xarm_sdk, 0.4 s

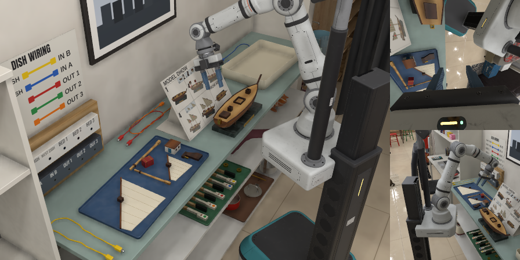R 368 286 312, -47 1 -88, -77 -49 40, 50. Base. Camera -883 1251 1224, 67 -46 -58, -57 -82 0
arm.set_servo_cartesian([367.6, 286.0, 311.7, 155.4, 13.7, -63.9])
arm.set_gripper_position(389)
base.move(0.0, 0.0, 0.0)

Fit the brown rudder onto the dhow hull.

arm.set_servo_cartesian([361.4, 346.4, 274.0, 155.2, 21.5, -47.9])
base.move(-0.2, 0.0, 0.0)
